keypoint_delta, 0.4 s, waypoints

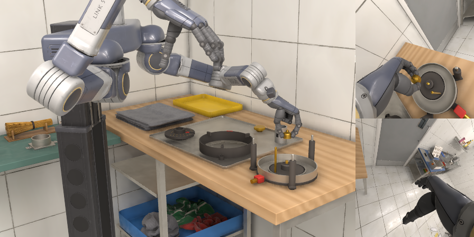R 20 157 936, 0 100 0, 97 0 -24, 96, tips 15 -12 123, 21 106 124, 4 106 125, -13 107 122, -28 104 102. L 350 498 1457, 0 100 0, -99 0 -12, 20, tips 15 -30 124, 23 -64 124, 6 -66 125, -10 -43 56, -22 -42 51. Base. Camera 647, -1 28 96, 100 4 0

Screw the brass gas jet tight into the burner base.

R500500500 L502529501514501501485501498t502479493i499509497m500511495r500500500l501501500
